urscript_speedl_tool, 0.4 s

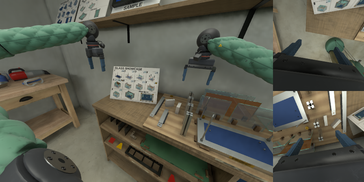R 339 180 498, 0 100 0, -83 0 55, 110. L -256 131 601, 0 100 0, 83 0 -55, 110. Base. Head 34 26. Camera 1286, 0 44 90, 100 0 0

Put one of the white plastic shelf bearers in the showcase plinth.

speedl(in_tool([0.000, -0.001, 0.000, 0.00, 0.00, 0.00]), a=5) # right
rq_move(0) # right
speedl(in_tool([-0.001, 0.001, -0.001, 0.00, 0.00, 0.00]), a=5) # left
rq_move(0) # left
set_base([-0.003, 0.013, 0.016])
set_head([0.00, 0.00])
